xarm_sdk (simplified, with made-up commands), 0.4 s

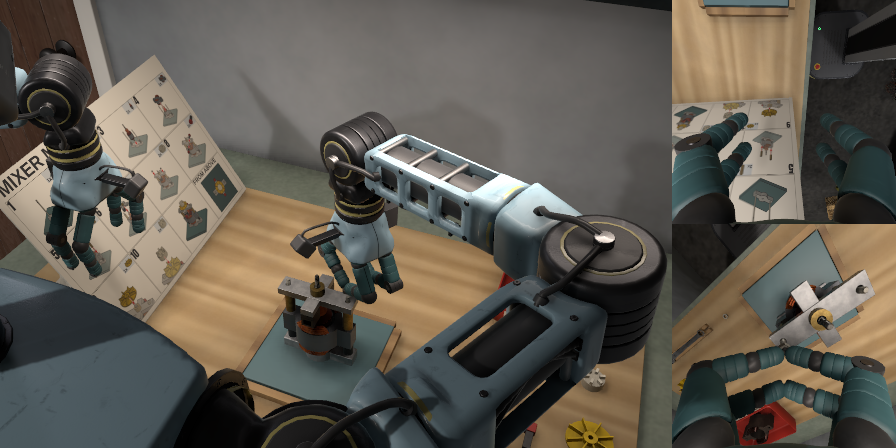R 468 -136 161, 0 -1 -100, 63 78 -1, 0, tips 18 -7 109, 19 9 110, -19 6 107, -19 -6 107. L 392 194 215, 1 -1 -100, -100 6 -1, 74, tips 18 45 131, 19 -45 131, -19 -45 131, -19 45 131. Base. Camera -116 -324 780, 72 27 -64, 34 -94 -1
right.set_servo_cartesian([467.8, -136.1, 161.3, -179.6, 0.2, 141.0])
right.set_gripper_position(2)
right.move_thumb(18.4, -7.5, 108.6)
right.move_index(18.6, 9.0, 109.5)
right.move_middle(-18.6, 5.5, 107.4)
right.move_ring(-18.6, -5.8, 107.2)
left.set_servo_cartesian([391.5, 194.2, 214.7, -179.6, -0.3, -93.2])
left.set_gripper_position(565)
left.move_thumb(18.4, 45.2, 131.0)
left.move_index(18.6, -45.2, 131.0)
left.move_middle(-18.6, -45.0, 131.0)
left.move_ring(-18.6, 45.1, 131.0)
base.move(0.0, 0.0, 0.0)

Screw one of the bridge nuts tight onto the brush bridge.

right.set_servo_cartesian([467.7, -137.1, 155.5, -180.0, 0.3, 141.1])
right.set_gripper_position(0)
right.move_thumb(18.4, -2.9, 105.7)
right.move_index(18.6, 1.3, 103.9)
right.move_middle(-18.6, 0.5, 104.0)
right.move_ring(-18.6, -0.8, 103.8)
left.set_servo_cartesian([391.4, 193.3, 214.9, -179.7, -0.3, -93.2])
left.set_gripper_position(568)
left.move_thumb(18.2, 45.6, 130.5)
left.move_index(18.6, -45.5, 131.0)
left.move_middle(-18.6, -45.0, 130.9)
base.move(-0.2, -0.2, 0.0)
